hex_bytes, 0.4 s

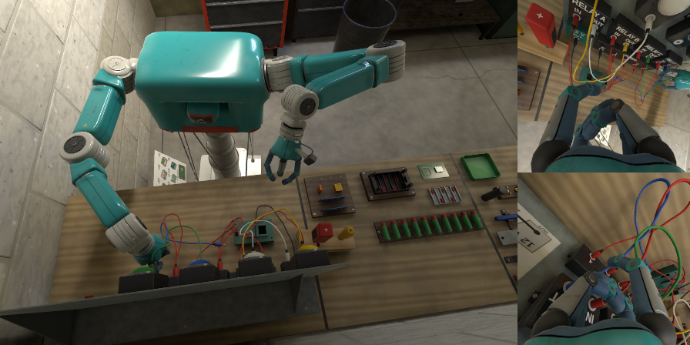R -287 830 101, 3 99 -13, 96 0 26, 0, tips 0 22 80, 16 0 123, 0 -7 98, -17 0 123. L 63 667 288, -18 80 -58, -24 -60 -76, 0, tips 0 -22 80, 15 0 123, 0 8 98, -15 0 123. Base. Camera 1860, 1 91 42, 100 -1 0

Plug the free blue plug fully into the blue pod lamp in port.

7FF8178138218B5906FFF800800800800800800800800800800800800800800800800800800FFF800800800800800800800800800800800800800800800
